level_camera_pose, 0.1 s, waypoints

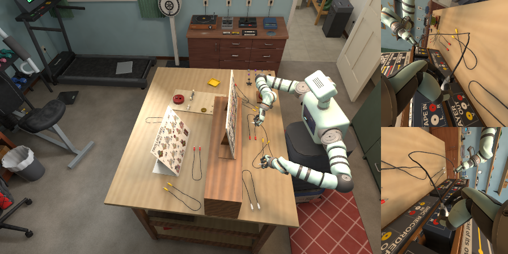R 368 1204 1048, -61 79 2, -1 1 -100, 1, tips 15 32 90, 15 52 91, 5 38 52. L 364 1252 746, -48 88 4, -8 0 -100, 2, tips 15 -28 90, 15 -48 91, 5 -38 52. Base. Camera 1413, -5 76 65, 100 6 0
R592801512439579502499501400001t500500500i500500500m500500500 L591813436452588504492500400002t500500500i500500500m500500500 B500500500

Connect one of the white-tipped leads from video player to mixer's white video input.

R589801490442582503496501400000t501510495i502493496m500500501 L586825426460592505487500401000t501490496i502509495 B500500499
